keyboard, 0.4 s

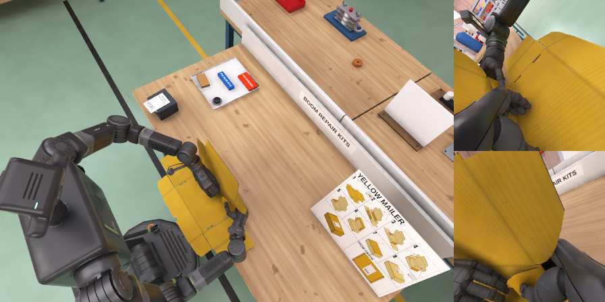R 27 1208 382, -56 37 74, 80 -1 60, 12, tips 14 32 124, 21 59 125, 4 58 125, -12 63 122, -27 56 110. L -76 1242 461, 15 99 8, -55 2 84, 71, tips 11 -5 126, 20 -93 127, 4 -87 125, -12 -95 122, -27 -95 107. Base. Camera 2060, 1 89 46, 100 -1 0

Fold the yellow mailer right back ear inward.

R> d10 s20 z34 thumb 1 -20 0 index 0 20 -1 middle 0 20 0 ring 0 14 0 little 0 16 1 L> d1 x41 thumb -2 22 1 index 0 -6 -1 middle 0 -1 0 ring 0 3 0 little 0 1 0
